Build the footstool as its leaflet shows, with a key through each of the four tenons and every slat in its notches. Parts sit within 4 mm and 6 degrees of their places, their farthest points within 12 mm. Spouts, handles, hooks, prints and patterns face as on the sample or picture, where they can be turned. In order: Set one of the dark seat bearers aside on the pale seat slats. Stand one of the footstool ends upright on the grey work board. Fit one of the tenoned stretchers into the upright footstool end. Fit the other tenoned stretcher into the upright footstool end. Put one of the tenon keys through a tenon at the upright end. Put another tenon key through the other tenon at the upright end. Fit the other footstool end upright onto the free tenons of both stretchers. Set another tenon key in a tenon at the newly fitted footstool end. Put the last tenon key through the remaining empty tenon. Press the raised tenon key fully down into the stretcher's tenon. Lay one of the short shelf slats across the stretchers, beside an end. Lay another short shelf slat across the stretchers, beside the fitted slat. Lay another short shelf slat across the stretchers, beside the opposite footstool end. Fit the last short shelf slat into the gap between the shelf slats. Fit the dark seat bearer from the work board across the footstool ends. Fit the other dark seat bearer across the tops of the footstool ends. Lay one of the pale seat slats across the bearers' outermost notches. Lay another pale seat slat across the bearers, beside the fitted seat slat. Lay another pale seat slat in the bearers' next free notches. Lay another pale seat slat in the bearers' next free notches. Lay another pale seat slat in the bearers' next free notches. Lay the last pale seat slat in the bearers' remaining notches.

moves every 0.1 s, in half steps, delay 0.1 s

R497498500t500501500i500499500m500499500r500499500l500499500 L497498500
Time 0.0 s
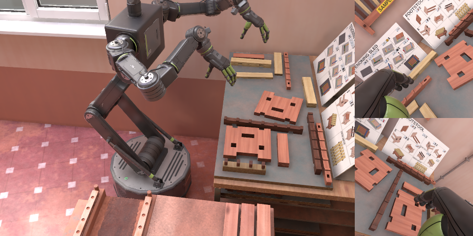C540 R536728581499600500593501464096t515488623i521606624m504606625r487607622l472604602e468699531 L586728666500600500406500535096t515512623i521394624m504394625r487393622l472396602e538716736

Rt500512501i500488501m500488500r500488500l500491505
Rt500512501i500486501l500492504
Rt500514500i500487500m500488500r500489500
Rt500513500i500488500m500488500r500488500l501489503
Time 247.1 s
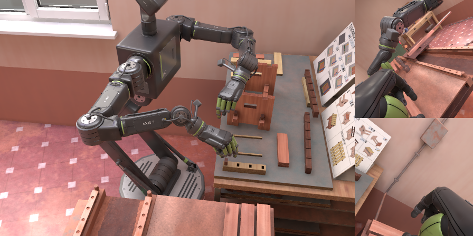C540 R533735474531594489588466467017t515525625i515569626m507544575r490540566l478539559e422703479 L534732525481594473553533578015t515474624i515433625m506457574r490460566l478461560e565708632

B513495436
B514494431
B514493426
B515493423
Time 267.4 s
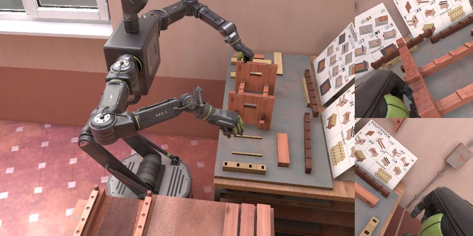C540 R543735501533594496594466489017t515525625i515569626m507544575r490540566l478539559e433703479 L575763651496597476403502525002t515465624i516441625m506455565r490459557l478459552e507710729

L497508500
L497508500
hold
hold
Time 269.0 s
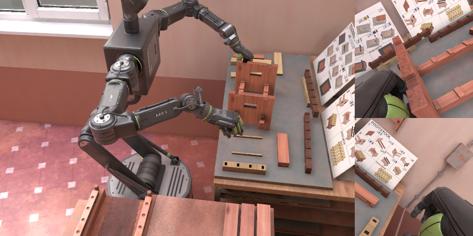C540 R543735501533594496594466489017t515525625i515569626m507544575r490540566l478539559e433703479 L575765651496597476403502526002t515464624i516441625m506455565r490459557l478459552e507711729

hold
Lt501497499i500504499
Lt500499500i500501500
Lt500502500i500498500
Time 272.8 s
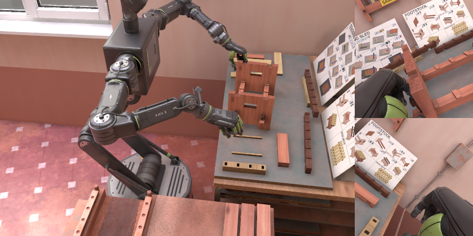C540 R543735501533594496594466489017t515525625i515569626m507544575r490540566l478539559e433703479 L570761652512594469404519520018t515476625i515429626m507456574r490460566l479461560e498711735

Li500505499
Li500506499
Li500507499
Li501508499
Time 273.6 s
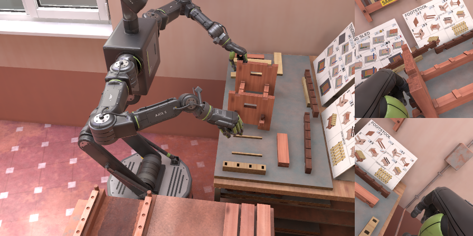C540 R543735501533594497594466489017t515525625i515569626m507544575r490540566l478539559e433703479 L569761652513594469404519520016t515476625i516434624m507456574r490460566l479461560e498711735

L494524503500500503500i499499501
L496526501500500503500i499497501
L497528503i498494502
Li498490503
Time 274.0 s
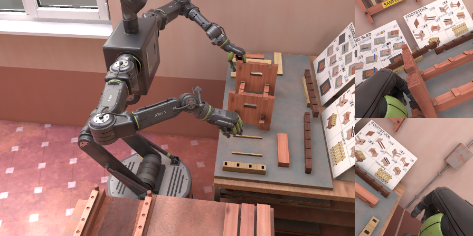C540 R543735501534594496594466489017t515525625i515569626m507544575r490540566l478539559e433703479 L568762652515594469404522520013t515476625i516440623m507456574r490460566l479461560e497712736

L501526501i498488503
Li498486503
Li498484503
Li498483503
Li498481503
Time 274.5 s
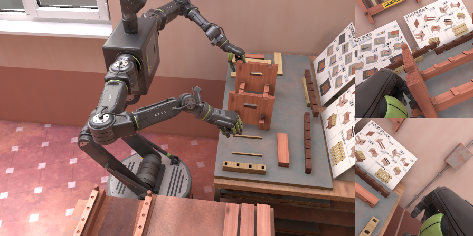C540 R542735502534594496594466489017t515525625i515569626m507544575r490540566l478539559e433703479 L568762652515594469405522520013t515476625i516439623m507456574r490460566l479461560e496712736

L504524502i498480503
L504522502i498480503
L504518502e509496495
L504508502501500507500i499501501
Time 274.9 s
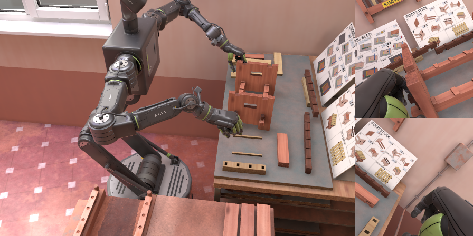C540 R543735501533594496594466489017t515525625i515569626m507544575r490540566l478539559e433703479 L568763652515594469404522520024t515476625i514418626m507456574r490460566l479461560e497712735

L503504503503500509500i500506500
L501500501i500509500
L501500501i500511499
L501498501501500504500i500512499
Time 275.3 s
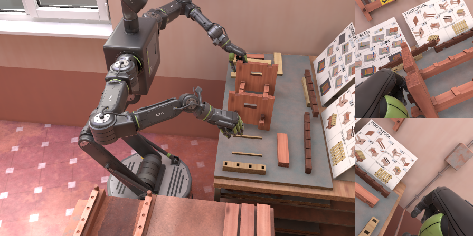C540 R543735501533594496594466489017t515525625i515569626m507544575r490540566l478539559e433703479 L569763652512594470404519520024t515476625i514418627m507456574r490460566l479461560e498711735

L501498501i501512498
L499498501i501512498
L499500501i501510498
Li501507499
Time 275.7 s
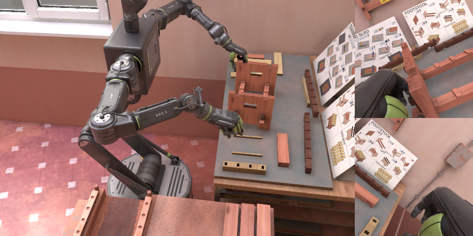C540 R543735501533594496594467489017t515525625i515569626m507544575r490540566l478539559e433703479 L570762652511595470404518520018t515476625i515429625m507456574r490460566l479461560e498710735

hold
hold
L499498501
L499496501i500502500
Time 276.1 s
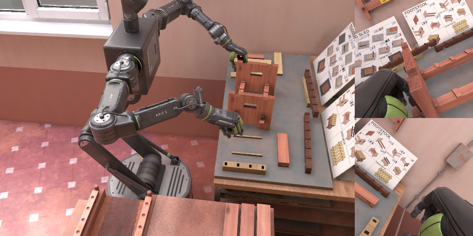C540 R543735501533594496594466489017t515525625i515569626m507544575r490540566l478539559e433703479 L570762652511595470404517520016t515476625i515433625m507456574r490460566l479461560e498710735

L499494501i500501500
L501492501i500497501
L503496500i500496501
L504500499
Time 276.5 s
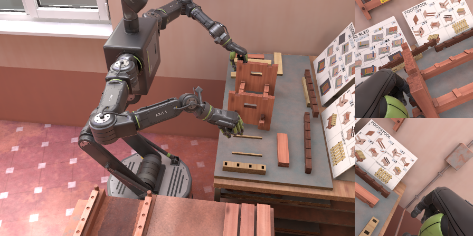C540 R543735501533594496594466489017t515525625i515569626m507544575r490540566l478539559e433703479 L570761652510595470403517520016t515476625i515434625m507456574r490460566l479461560e499710735

L501504499
L497508500
L494508500
L492510500
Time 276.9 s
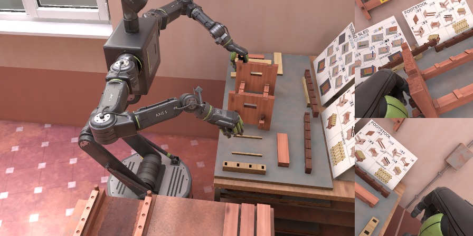C540 R543735501533594496594466489017t515525625i515569626m507544575r490540566l478539559e433703479 L571762652511595470404517520017t515476625i516431626m507456574r490460566l479461560e499711734

L492512500
L492514500i499501499
Li499503499
Li500504499
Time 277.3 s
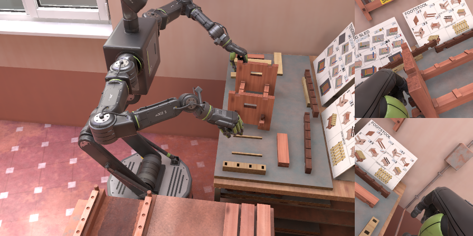C540 R543735502533594496594466489017t515525625i515569626m507544575r490540566l478539559e433703479 L570762652512595470404519520019t515476625i515428626m507456574r490460566l479461560e499711734

hold
Li501505500
Li501506500
L494516503
L493520501
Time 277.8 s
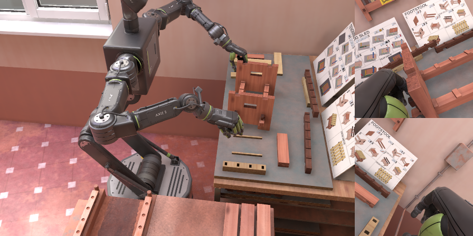C540 R543735501533594496594466489017t515525625i515569626m507544575r490540566l478539559e433703479 L570762652512595470404519520019t515476625i515428626m507456574r490460566l479461560e499711734

L493524501i500507499
L493530501
L493536501
L493540501503500509500i500507500
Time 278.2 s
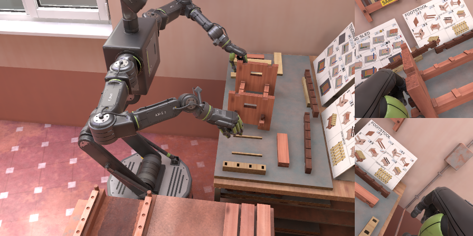C540 R543735501534594497594466489017t515525625i515569626m507544575r490540566l478539559e433703479 L570763651514594469404520520018t515476625i515430625m507456574r490460566l479461560e498711735

L494538503i501507500
L494534503
L494532503
Li500505499
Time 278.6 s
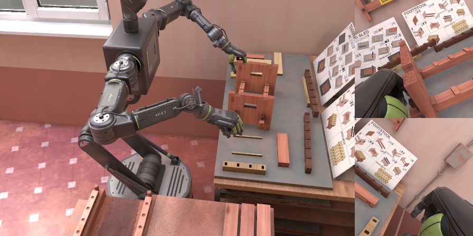C540 R543735501534594497594466489017t515525625i515569626m507544575r490540566l478539559e433703479 L570765651513594470404520520017t515476625i515432625m507456574r490460566l479461560e499712734

Li500504499
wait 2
L494532503i500504500
L496536501
L496540501
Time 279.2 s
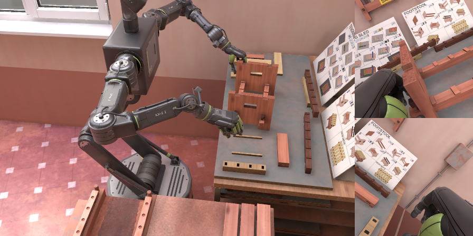C540 R543735501534594497594466489017t515525625i515569626m507544575r490540566l478539559e433703479 L570765651513594470404520520017t515476625i515431625m507456574r490460566l479461560e499712734

L496542501
L496544501
L494546503
L494542503
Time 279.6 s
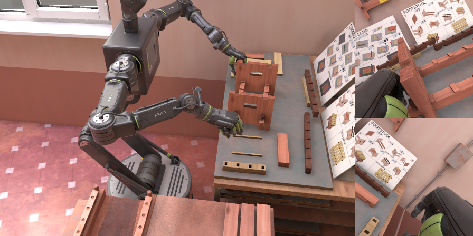C540 R543735501534594497594466489017t515525625i515569626m507544575r490540566l478539559e433703479 L570768651513594470404520520017t515476625i515431625m507456574r490460566l479461560e499713734

L494538503i500504501
L494536503
hold
Li500503500
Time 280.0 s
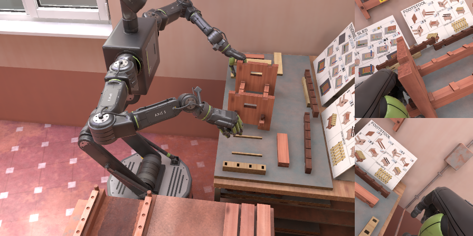C540 R542735501534594497594466489017t515525625i515569626m507544575r490540566l478539559e433703479 L570769651514594469404521520017t515476625i515431626m507456574r490460566l479461560e499714734

hold
Li500503499
L496534504
L496528504
L497520503
L498510504
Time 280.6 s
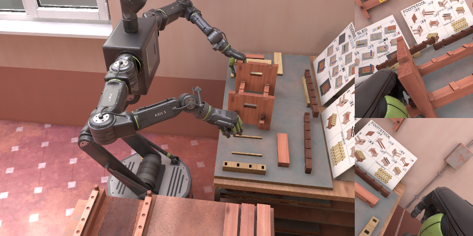C540 R543735501534594497594466489017t515525625i515569626m507544575r490540566l478539559e433703479 L570769651514594470404520520017t515476625i515431625m507456574r490460566l479461560e499714734

L500498506
L503484509
L510468507
L521460505i500499500
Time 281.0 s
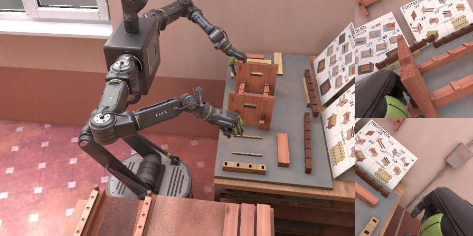C540 R543735501533594496594467489017t515525625i515569626m507544575r490540566l478539559e433703479 L570768652510595470403517520016t515476625i515433625m507456574r490460566l479461560e499713734

L537460498i500497500
L553466491e534490478
L564476486e543490473
L571486482
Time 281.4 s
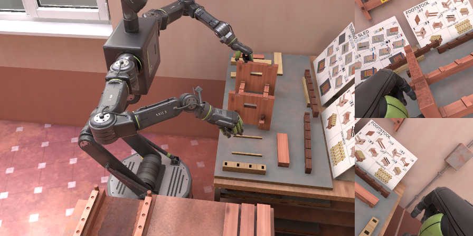C540 R543735501533594496594466489017t515525625i515569626m507544575r490540566l478539559e433702479 L578760652510595470403516520017t515476625i515431625m507456574r490460566l479461560e503711732

L567494480
L561496480
L547502483
L534504487
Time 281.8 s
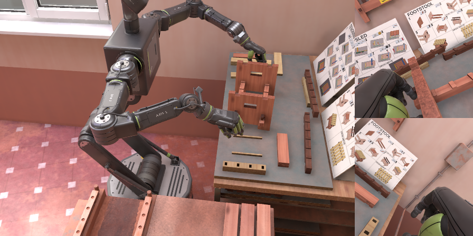C540 R543735501533594496594467489017t515525625i515569626m507544575r490540566l478539559e433703479 L593759647509595470403516520017t515476625i515431625m507456574r490460566l479461560e514711723

L521504491
L510502493
L503500497
hold
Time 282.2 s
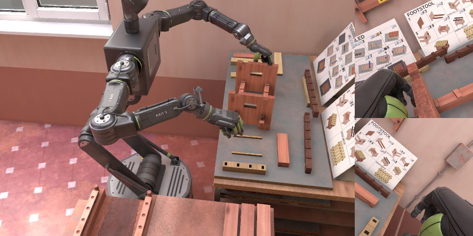C540 R543735501533594496594466489017t515525625i515569626m507544575r490540566l478539559e432703479 L599760645510595470403516520017t515476625i515431625m507456574r490460566l479461560e517712719

L499498501
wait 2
L499500501
L499504499
L497508497
L497508497
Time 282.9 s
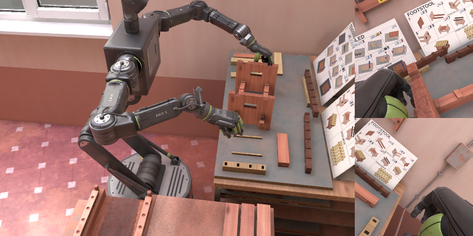C540 R543735501533594496594466489017t515525625i515569626m507544575r490540566l478539559e432703479 L599760644510595470403516520017t515476625i515431625m507456574r490460566l479461560e518712719

L496512498
L494516500
L494520500
L494524500
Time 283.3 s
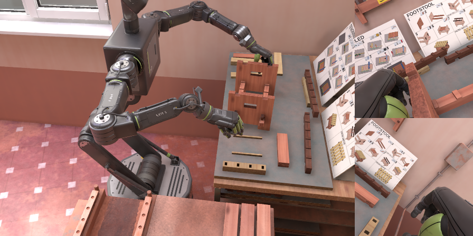C540 R543735501533594497594466489017t515525625i515569626m507544575r490540566l478539559e433703479 L599761644511595470404518520018t515476625i515430625m507456574r490460566l479461560e518713719

L494528500i500502501
L494530500
Li500504500
hold
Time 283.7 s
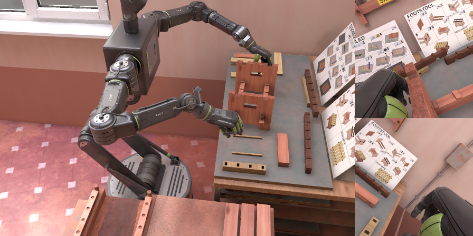C540 R543735502534594496594466489017t515525625i515569626m507544575r490540566l478539559e433703479 L599761644512594470404519520019t515476624i515427626m507456574r490460566l479461560e518713719

L497530500i500506499
Li500507499
hold
Lt499498500i500507499
